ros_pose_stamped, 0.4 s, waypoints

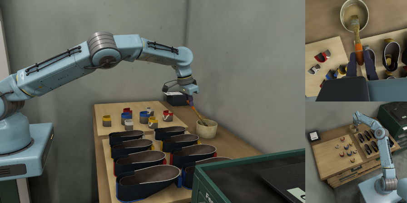R 776 -26 162, 25 -3 -97, -2 -100 3, 16. Camera 357 -820 416, 29 92 -28, 96 -29 3
pose: {position: {x: 0.7758, y: -0.0256, z: 0.1619}, orientation: {x: 0.992, y: -0.010, z: 0.128, w: 0.015}}
gripper: {position: 0.0160}

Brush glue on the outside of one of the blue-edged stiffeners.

pose: {position: {x: 0.7698, y: -0.0255, z: 0.1816}, orientation: {x: 0.991, y: -0.007, z: 0.130, w: 0.015}}
gripper: {position: 0.0000}
